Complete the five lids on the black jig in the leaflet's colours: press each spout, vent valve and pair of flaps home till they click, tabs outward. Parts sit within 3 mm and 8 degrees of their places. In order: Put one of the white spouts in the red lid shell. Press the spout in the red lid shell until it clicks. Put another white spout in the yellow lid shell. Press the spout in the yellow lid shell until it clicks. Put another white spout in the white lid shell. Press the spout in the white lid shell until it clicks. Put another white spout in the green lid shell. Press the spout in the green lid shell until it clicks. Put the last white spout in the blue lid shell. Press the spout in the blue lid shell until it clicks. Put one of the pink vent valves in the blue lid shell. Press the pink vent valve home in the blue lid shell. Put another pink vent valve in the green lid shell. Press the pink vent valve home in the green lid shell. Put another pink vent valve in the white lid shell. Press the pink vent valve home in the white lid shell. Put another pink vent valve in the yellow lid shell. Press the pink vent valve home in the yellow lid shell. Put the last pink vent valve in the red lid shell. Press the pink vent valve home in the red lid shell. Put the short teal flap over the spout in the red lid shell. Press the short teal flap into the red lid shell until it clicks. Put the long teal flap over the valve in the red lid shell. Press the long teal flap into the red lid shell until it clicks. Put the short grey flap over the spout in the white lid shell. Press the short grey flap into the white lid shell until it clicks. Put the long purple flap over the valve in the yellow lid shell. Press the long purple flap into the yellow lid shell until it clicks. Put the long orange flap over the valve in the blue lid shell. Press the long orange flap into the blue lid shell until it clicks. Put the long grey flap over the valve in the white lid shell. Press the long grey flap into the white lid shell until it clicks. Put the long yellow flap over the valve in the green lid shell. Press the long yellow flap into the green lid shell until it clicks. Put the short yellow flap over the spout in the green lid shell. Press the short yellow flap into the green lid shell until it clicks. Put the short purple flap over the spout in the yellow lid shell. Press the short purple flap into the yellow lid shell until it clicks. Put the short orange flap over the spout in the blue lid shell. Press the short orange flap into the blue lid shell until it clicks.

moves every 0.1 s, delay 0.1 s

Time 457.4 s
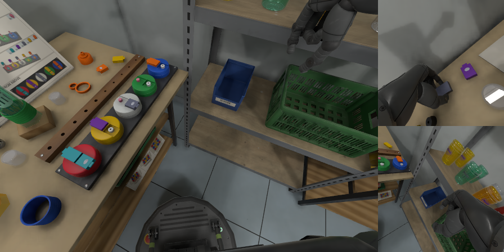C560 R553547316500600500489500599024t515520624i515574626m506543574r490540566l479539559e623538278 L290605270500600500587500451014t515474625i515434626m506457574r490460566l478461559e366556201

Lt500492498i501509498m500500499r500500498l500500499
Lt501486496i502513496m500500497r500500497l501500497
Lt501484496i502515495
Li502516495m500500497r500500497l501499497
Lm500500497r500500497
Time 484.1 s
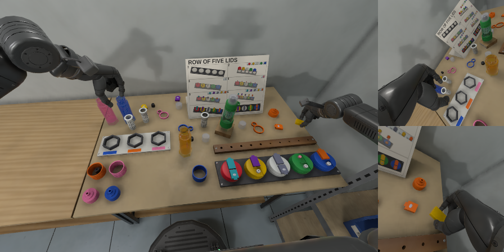C550 R632637369501600500524500597013t515527624i515566625m507545563r490542556l478541551e630570270 L442579344500600500462500408022t515479625i515427626m507457574r490460566l479461560e375556273

R480499474500472500500
R480499473500471501500
R480499473500471501500
R480499474500471501500
R479499475500472500500
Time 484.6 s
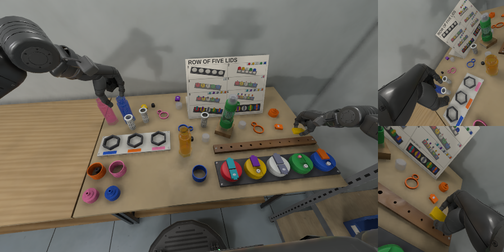C550 R622637356501600500475500597013t515527624i515566625m507545563r490542556l478541551e634563261 L442579344500600500462500408022t515479625i515427626m507457574r490460566l479461560e375556273

R480499475500471500500
R482500476500471500500
R486499479500472501500
R489499483499472501500
R493499487499472500500
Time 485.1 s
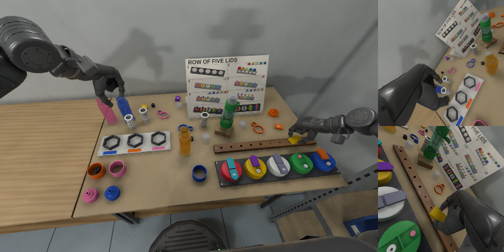C550 R614637345500600500428500570013t515527624i515566625m507545563r490542556l478541551e634561258 L442579344500600501462500408022t515479625i515427626m507457574r490460566l479461560e375556273

R496499491500472500500
R499499494500471500500
R500499495500471500500e493514516
R500499495499472500500e492513519
R500499494499472500500
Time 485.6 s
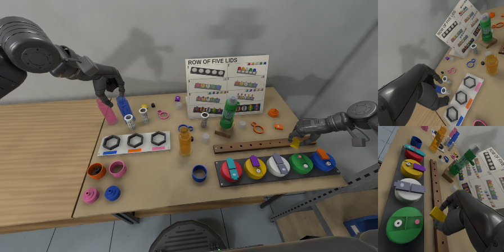C550 R614637342500600501405500531013t515527624i515566625m507545563r490542556l478541551e632567265 L442580344500600501462501408022t515479625i515427626m507457574r490460566l479461560e375556273

R500500494499472500500
R500498495500472500500
R500498495500473499500
R500499495500475499500
R500499495500479499500
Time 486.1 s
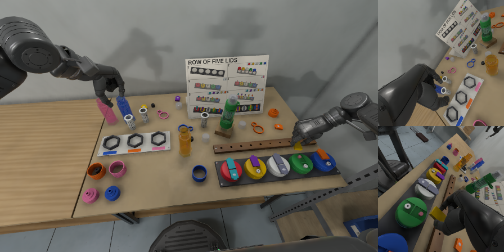C550 R614637340500600501401500484013t515527624i515566625m507545563r490542556l478541551e627573274 L442580344500600500462500408022t515479625i515427626m507457574r490460566l479461560e375556273

R500499497500485500500
R500498497499490500500
R499498498499495500500
hold
hold
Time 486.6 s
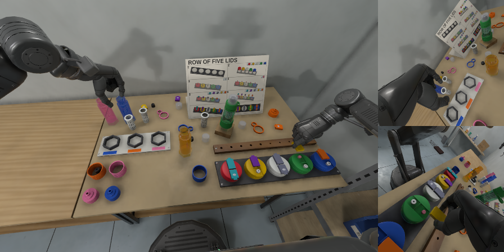C550 R614637339499600500405499468013t515527624i515566625m507545563r490542556l478541551e625574277 L442580344500600500462500408022t515479625i515427626m507457574r490460566l479461560e375556273

R501500495
R502501490
R504501484501501499500
R505501482
R505501483500501499500
R503501488500501500500
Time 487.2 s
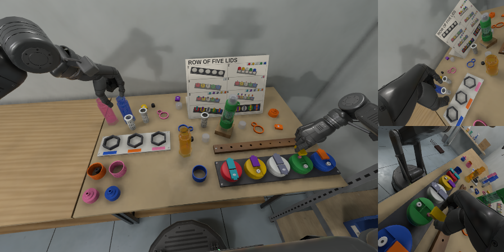C550 R616638333501600501405501469013t515527624i515566625m507545563r490542556l478541551e629571271 L442580344500600500462500408022t515479625i515427626m507457574r490460566l479461560e375556273

R500504494
R500508497
R499511499
R499510500
R499507500
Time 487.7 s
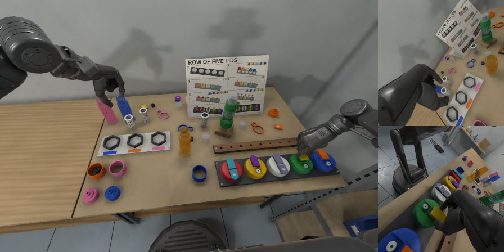C550 R617642331500600501405501470013t515527624i515566625m507545563r490542556l478541551e629572270 L442580344500600500462500408022t515479625i515427626m507457574r490460566l479461560e375556273

R499503499
R499501498
R499500497t501511497i501490498m500500499r500501500l500501500
Rt500504499i500497499m500500499l500501500
R500500498t500499500i500501500m500500501r500499500l500499500
